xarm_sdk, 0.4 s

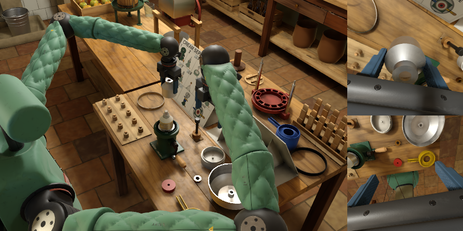R 634 -183 393, 0 0 -100, 0 -100 0, 110. L 742 236 210, 1 0 -100, 20 -98 0, 68. Base. Camera 68 -828 1112, 42 64 -65, 84 -55 0
right.set_servo_cartesian([633.9, -182.7, 393.5, 179.9, 0.1, 0.0])
right.set_gripper_position(850)
left.set_servo_cartesian([742.3, 236.0, 209.6, 179.9, -0.3, 11.6])
left.set_gripper_position(527)
base.move(0.0, 0.0, 0.0)

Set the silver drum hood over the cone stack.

right.set_servo_cartesian([633.7, -183.2, 393.2, 179.9, 0.1, 0.0])
left.set_servo_cartesian([693.3, 170.0, 262.8, 179.9, -0.2, 11.6])
left.set_gripper_position(450)
base.move(0.0, 0.1, 0.0)
